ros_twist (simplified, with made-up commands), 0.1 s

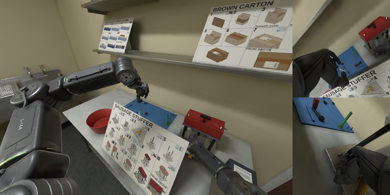R 638 38 15, 1 0 -100, 92 38 1, 15, tips 14 20 90, 14 58 91, 5 37 62, -8 34 56, -18 33 50. L 493 272 435, 0 0 -100, -100 0 0, 15, tips 14 -20 90, 14 -59 91, 6 -37 63, -8 -34 56, -18 -33 50. Base. Head 30 31. Camera 132 47 713, 74 42 -52, 50 -87 0

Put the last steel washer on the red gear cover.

right_twist: {linear: {x: 0.000, y: 0.000, z: 0.000}, angular: {x: 0.00, y: 0.00, z: 0.00}}
right_gripper: {position: 0.015}
right_thumb: {thumb_x: 0.000, thumb_y: 0.000, thumb_z: 0.000}
right_index: {index_x: 0.000, index_y: 0.000, index_z: 0.000}
right_middle: {middle_x: 0.000, middle_y: 0.000, middle_z: 0.000}
right_ring: {ring_x: 0.000, ring_y: 0.000, ring_z: 0.000}
right_little: {little_x: 0.000, little_y: 0.000, little_z: 0.000}
left_twist: {linear: {x: 0.000, y: 0.000, z: 0.000}, angular: {x: 0.00, y: 0.00, z: 0.00}}
left_gripper: {position: 0.015}
left_thumb: {thumb_x: 0.000, thumb_y: 0.000, thumb_z: 0.000}
left_index: {index_x: 0.000, index_y: 0.000, index_z: 0.000}
left_middle: {middle_x: 0.000, middle_y: 0.000, middle_z: 0.000}
left_ring: {ring_x: 0.000, ring_y: 0.000, ring_z: 0.000}
left_little: {little_x: 0.000, little_y: 0.000, little_z: 0.000}
cmd_vel: {linear: {x: 0.000, y: 0.000}, angular: {z: 0.00}}
head: {pan: 0.00, tilt: 0.00}
